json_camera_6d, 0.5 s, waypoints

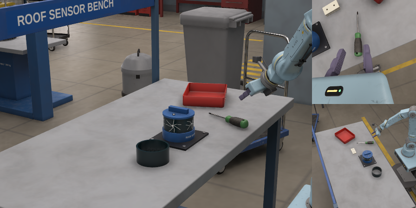R 345 -39 1875, -47 46 75, 74 -26 62, 47. Camera 681, -1 -95 -31
{"arm": {"position": [0.345, -0.039, 1.875], "rotation": [-0.479, -0.850, 0.217, 0.740, -0.258, 0.622], "gripper": 0.047}}

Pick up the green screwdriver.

{"arm": {"position": [0.340, -0.021, 1.891], "rotation": [-0.378, -0.896, 0.234, 0.809, -0.196, 0.554], "gripper": 0.044}}
